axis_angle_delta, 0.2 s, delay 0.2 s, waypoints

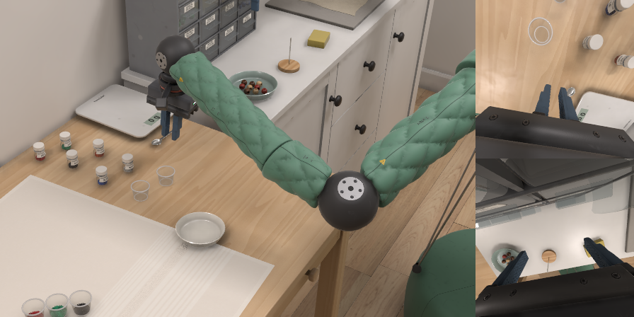R 776 132 959, 0 0 -100, 0 -100 0, 110. L 739 635 819, 9 1 -100, 99 6 9, 17. Camera -172 1881 1856, 41 -70 -58, -85 -52 3

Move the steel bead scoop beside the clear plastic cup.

right position: 0.0 -0.2 0.0; rotation: 0.74 -0.64 -0.19 0.1
left position: 5.4 -5.0 -1.1; rotation: -0.05 0.83 -0.55 3.6
